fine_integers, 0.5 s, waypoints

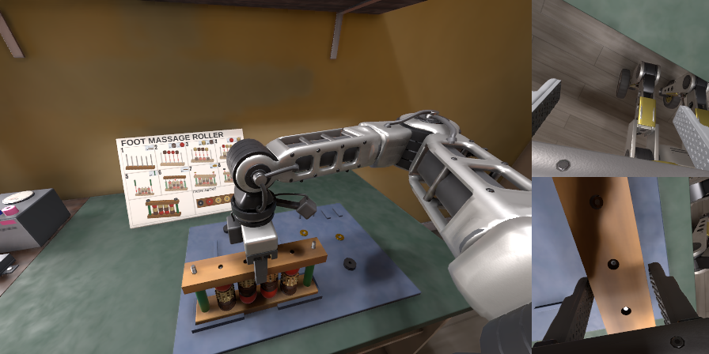R 336 -143 886, -1 -2 -100, -97 26 0, 54. L 289 281 1016, 0 0 -100, 0 -100 0, 110. Base. Camera 119 -43 1216, 76 -41 -51, -48 -88 0
33641,-14307,88592,19021,-24811,132,5385,28925,28059,101606,31409,12,4,11000,0,0,0

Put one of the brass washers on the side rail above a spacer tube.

36025,-18914,91891,19008,-24790,158,5385,28896,28102,101613,31409,15,4,11000,0,-2,-2
